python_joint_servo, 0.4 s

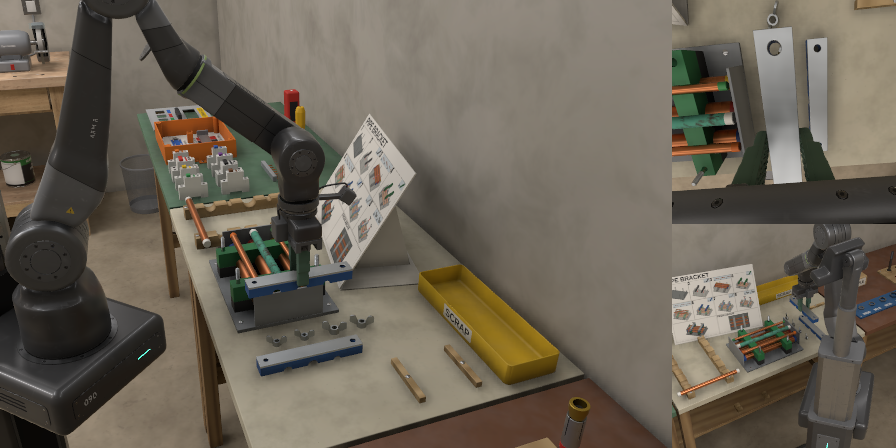R joints -43 28 101 1 51 -4, 399 229 151, 0 1 -100, 72 -69 -1, 30. Torso joints 517. Base. Camera 851 -603 724, -37 81 -45, 91 42 2
arm.servo_j([-0.749, 0.482, 1.770, 0.010, 0.886, -0.066])
arm.gripper.move(0.030)
torso.move(0.517)
base.move(0.000, 0.000, 0.000)

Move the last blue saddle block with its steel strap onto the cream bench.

arm.servo_j([-0.537, 0.556, 1.698, 0.003, 0.884, -0.273])
arm.gripper.move(0.000)
